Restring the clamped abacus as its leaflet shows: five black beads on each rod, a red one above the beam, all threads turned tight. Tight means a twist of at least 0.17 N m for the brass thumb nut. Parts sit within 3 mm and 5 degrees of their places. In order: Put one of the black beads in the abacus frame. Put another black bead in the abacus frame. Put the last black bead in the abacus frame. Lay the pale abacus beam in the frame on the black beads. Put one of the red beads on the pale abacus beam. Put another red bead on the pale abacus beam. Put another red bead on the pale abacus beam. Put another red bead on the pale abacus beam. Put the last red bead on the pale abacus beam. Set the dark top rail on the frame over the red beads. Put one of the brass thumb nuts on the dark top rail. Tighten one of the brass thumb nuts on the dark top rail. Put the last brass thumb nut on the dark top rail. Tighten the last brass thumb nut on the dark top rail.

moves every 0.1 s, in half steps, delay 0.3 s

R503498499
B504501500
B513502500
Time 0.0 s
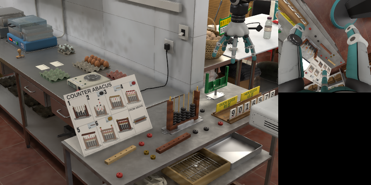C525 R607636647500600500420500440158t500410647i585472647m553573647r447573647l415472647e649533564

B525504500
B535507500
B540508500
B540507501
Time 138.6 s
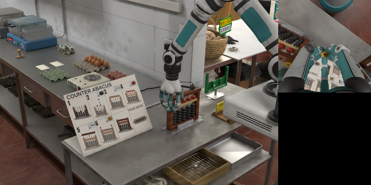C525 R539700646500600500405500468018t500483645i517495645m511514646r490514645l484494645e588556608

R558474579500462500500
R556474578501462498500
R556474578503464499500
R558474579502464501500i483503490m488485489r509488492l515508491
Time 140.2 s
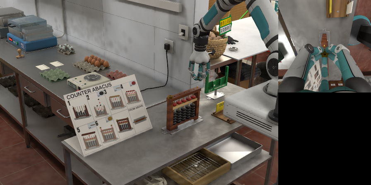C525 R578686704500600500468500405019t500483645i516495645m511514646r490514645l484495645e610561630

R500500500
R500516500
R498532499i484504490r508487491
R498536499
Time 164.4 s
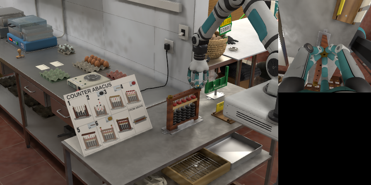C525 R578698704500600500487500401019t500482645i516495645m510513645r490514645l482495645e608566635

R503496499500606500500
R503496499500606500500t500510494
R503496499500606500500l518503490
R504496501500606500500
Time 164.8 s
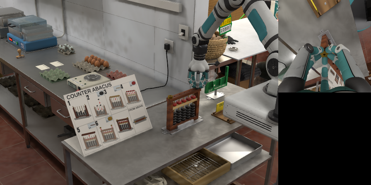C525 R577698704500600500421500439018t500483645i516495645m510513645r490514645l482495646e608566635

R504496501500606500500
R504496501500606500500
R506496499500604500500m487488490r509486491
R506496499500604500500
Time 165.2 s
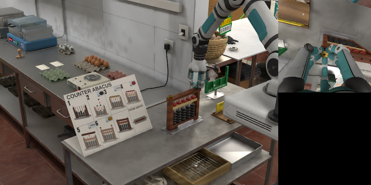C525 R577698704500600500401500514018t500483645i516495645m510513645r490514645l483495645e608566635

R506496499498606499500
R506496499498606499500
R506496499500606500500
R504496498500606500500
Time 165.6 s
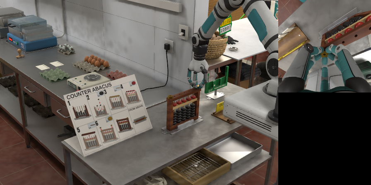C525 R577698704500600500440500580018t500483645i516495645m510513645r490514645l483495645e608566635

R504496498500606500500
R504496498500606500500
R504496498500606500500
R504496498500604500500i485503492l518502490
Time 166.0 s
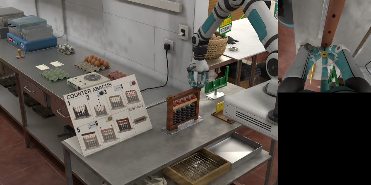C525 R577698704500600500515500599018t500483645i516495645m510513645r490514645l483495645e608566635

R504498498500604500500
R504498498500606500500
R502496497500606500500
R502498497500606500500
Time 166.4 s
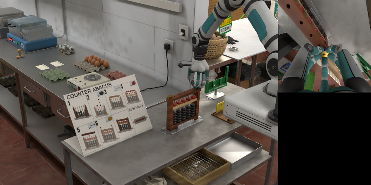C525 R578698704500600500580500560018t500482645i516495645m510513645r490514645l483494646e608566635

R502498497500606500500
R502496497500606500500i486504493m489490492r508489493l516503491
R501498498500606500500t500505498i494502497m495495497r504495497l507501497
R501498498500604500500t500499500i500500499m500501500r500500499l501500500
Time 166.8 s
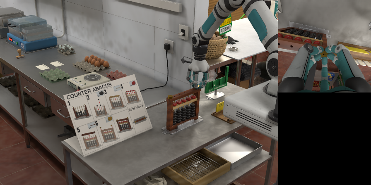C525 R578698704500600500599500485018t500482645i516495645m510512645r490513645l483494646e608567635

R501498498500574500500i501500500r500500499l500499500
R501498498500532500500i501500500m500501500r500500499l500500499
Rt500499500r499500500l500499500
Rt500498499i502499499m501501499r499501500l499499499
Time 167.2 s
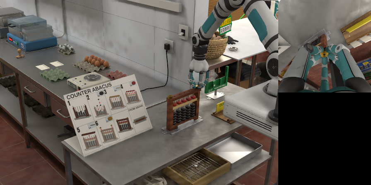C525 R578698704500600500561500421021t500481646i518494645m511513646r489515645l482494646e608566635

R503498499t500498499m501502499r498502500l498499499
R503498499500468500500t500499500i502499500l498499499
R503498499500426500500r499501500l499499500
R501496498500404500500i502500501m502503501r499502501l499499501
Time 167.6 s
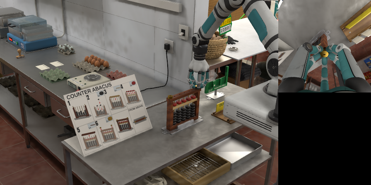C525 R578698704500600500555500417023t500479645i519494645m512514645r489515645l480493646e608566635

R501496498502398501500t500499501m502503501r499502501l498500501
R501496498502398501500t500498501i502499501m502503501
R503496499500398500500t500498501i502499501r499502501
R503496499500396500500
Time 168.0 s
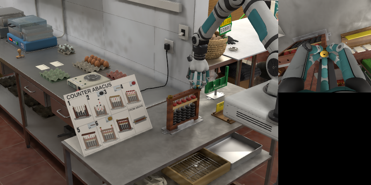C525 R578698704500600500590500457027t500478645i521493645m513517645r487517646l478492646e608566635

R501498498500396500500m500501501
R501496498500396500500t500499500
R501496498500398500500
R503496499500398500500
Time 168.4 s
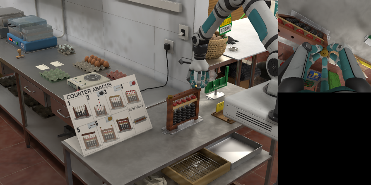C525 R578698704500600500595500533031t500476646i523493646m514519646r486519647l477493646e608566634

R503498499500396500500
R503498499500396500500
R501498498500398500500
R501498498500398500500
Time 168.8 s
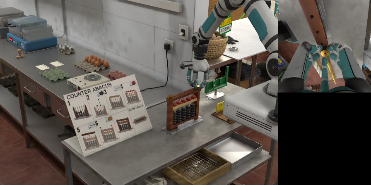C525 R578697704500600500545500589033t500476646i523492646m514520647r486519647l477493646e608566634

R501498498500396500500
R501498498500396500500
R501498498500398500500
R503498499500398500500
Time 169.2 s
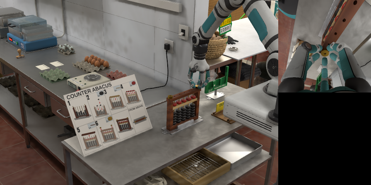C525 R578697704500600500470500595033t500476646i523492646m514520647r486519647l477493646e608566634

R503498499500396500500
R501498498500396500500
R501498498500398500500
R501498498500398500500
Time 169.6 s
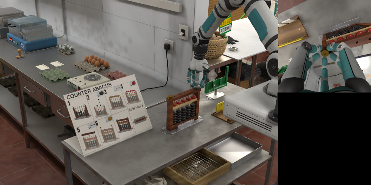C525 R578697704500600500412500547033t500476646i523492646m514520647r486519647l477493646e608566634

R501498498500396500500
R502498497500396500500
R504498498500398500500
R503498499500398500500
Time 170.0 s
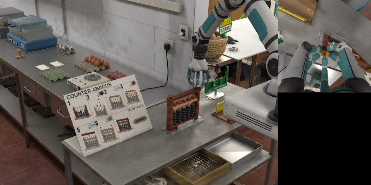C525 R578697704500600500404500472033t500476646i523492646m514520647r486519647l477493646e608566634

R501498498500416500500t500503500i498501500m498497500r502497500l502500501
R501502498500456500500t500506500i494502500m497496500r504494500l505502501
R501504498t500509500i491503500m497495500r503496500l508503500
Rt500504500i496502500m496495499r503495499l506502499
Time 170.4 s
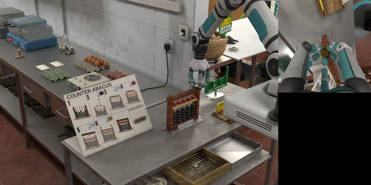C525 R578697704500600500449500414032t500476646i523492646m514519647r486519647l477493646e608566634

Rt500499500i495502500m496495500r500499500
Rt500504498i494502497m496494497r504494497l507502497
Rt500515492i481506488m488484488r512483488l520506488
R503500499502520501500t500523486i472509478m482476478r518475479l530510478
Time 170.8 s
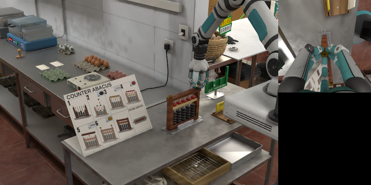C525 R578698704500600500459500409022t500481647i517495647m511515648r489516647l482494647e608567635

R503498499502562501500t500518490i477507484m485481484r515480484l525509483
R503496499500594500500
R501496498500606500500t500518489i477506484m484480483r515478483l525510482
R501496498500608500500t500520488i474507481m482478480r517476480l528510480
R503496499500608500500t500522486i471508478m480475477r518473477l531511477
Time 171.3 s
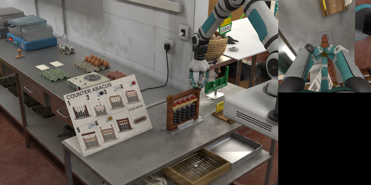C525 R578698704500600500441500419018t500483646i515496646m511513646r490514646l484494646e608566635

R503496499500608500500t500523484i470508476m479474475r519472475l532512474
R503496499500608500500t500523485i469508476l532512475
R503496499500608500500l531512475
R503496499500608500500
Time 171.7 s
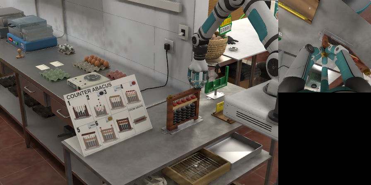C525 R578698704500600500401500486018t500484646i515496646m511513646r490514646l484494646e608566635

R503496499500608500500
R503496499500608500500
R504496501500608500500
R504496501500608500500
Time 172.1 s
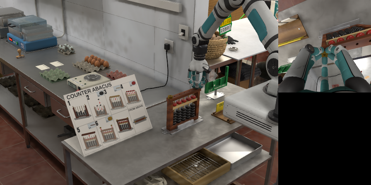C525 R577698704500600500421500562018t500484646i515496646m511513646r490514646l484494646e608566635

R504496501500608500500
R504496501500608500500i469507476m478475475l531513475
R506496499500592500500
R506496499500564500500
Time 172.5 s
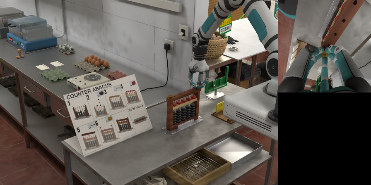C525 R577698704500600500490500600018t500484646i515496646m511513646r490514646l484494646e608566635

R506496499500542500500m476477474l531510475
R506496499500534500500i471511477m475478475r515470476l533507476
R506496499500532500500i472513477r513470476l533505476
R506494499500532500500i472515476m475479476r511469476l533504475
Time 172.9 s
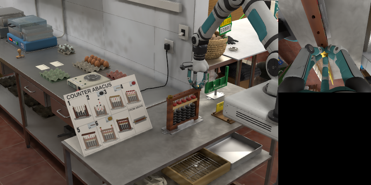C525 R577698704500600500553500585018t500484646i514493646m513511646r493516646l483498646e608566635

R504494498500532500500i473517477l534502476
R504494498500532500500i474518477m474481477r509468476l534500475
R504494498502532501500t500523484i475520477r508467476l535498475
R504494498502532501500m473482477r506466476l535497475
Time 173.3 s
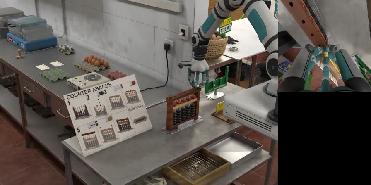C525 R577698704500600500572500569017t500484646i512490645m513510645r496516645l483499646e608567635

R504494498500532500500i475522477l535496475
R504494498500534500500t501523484i476523477m472483477r505465476l535494475
R504494498500534500500
R504494498500534500500t501523484i476524477r504464475l536492475
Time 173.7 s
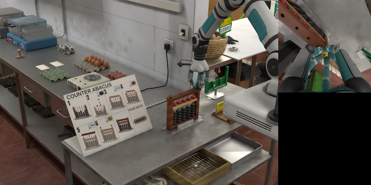C525 R577698704499600500586500550017t500484646i512489645m513510645r497516645l483500646e608566635

R504494498500528500500t501523485i477525477r503464476
Rt501523485i477526477m471484478r502463476l536491475
Rt501523484i477527476r502463475l536490474
Rt501523484i477528476r501462475l537489474
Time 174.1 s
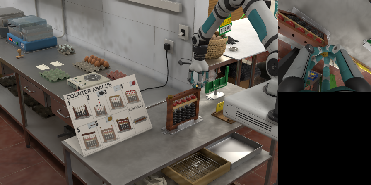C525 R577698704500600500596500528017t500484646i512489645m513510645r497516645l484499646e608566635

hold
Rt501514492i485517488m484489489r501476487l524499486
Rt500501499i498502499m499499499r500498499l502501499
Rt500499500i500500499m501500500r500501500l500501500
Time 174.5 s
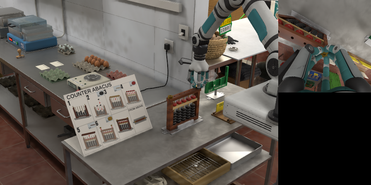C525 R577698704499600500597501523016t500483646i513490645m511511645r496516645l483497646e608566635

Ri500501500l499500500
Rt500500499i500501499m499501499r499500499
R503498499500502500500t500500499i500501499m499501499l500499499
Rt500497499i503501499m501503499r497502500l497499499
Ri504501499m501503499r496502500l497498499
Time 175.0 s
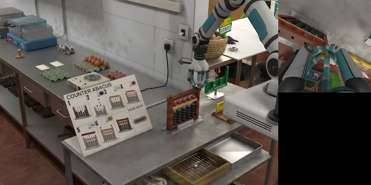C525 R578698704500600500597500523021t500481646i515488646m514512646r496518646l481498647e608566635

Rm501502500r497502500l497499500
Rr499501500l499500500
R501488498t500497501i505500501m502504501r496503501l496498501
R501468498t500493501i509501501m504508501r492505501l493495501
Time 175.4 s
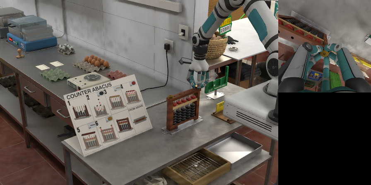C525 R578698704500600500598500522026t500478645i517488645m514515645r493520645l479497645e608566635

R503442495t500490501i511500501m505510501r490506501l491494501
R505418489i509500501m504508501r492505501
R511408476i506500501
R521412454
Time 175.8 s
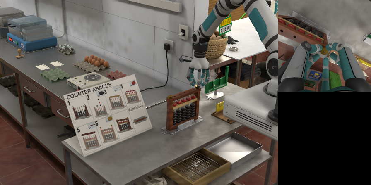C525 R578693704500600500598500522037t500473646i524489646m517520646r488523646l474493646e608565633

R529426435l499499500
R536446421m500501500r499500500
R535464422
R528478437
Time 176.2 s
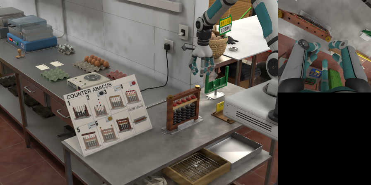C525 R581675697499600501598501522049t500467647i531489646m520526646r482527646l469490647e613553623

R519486457
R511494481
hold
hold
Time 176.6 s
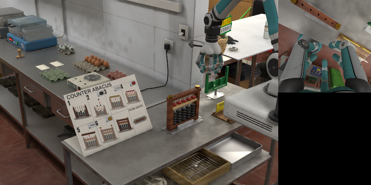C525 R587668682499600501598501522050t500467647i531489647m520527646r481527646l469490647e619543609

hold
hold
hold
hold
